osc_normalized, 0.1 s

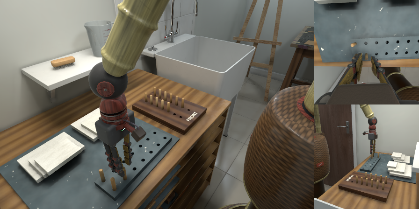R 396 439 838, 0 0 -100, 21 -98 0, 30. Base. Camera 42 613 1310, 62 -55 -56, -67 -75 -1

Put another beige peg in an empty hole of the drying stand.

[0.001, 0.001, -0.048, 0.000, 0.000, 0.000, 0.64, 0.000, 0.000, 0.000]
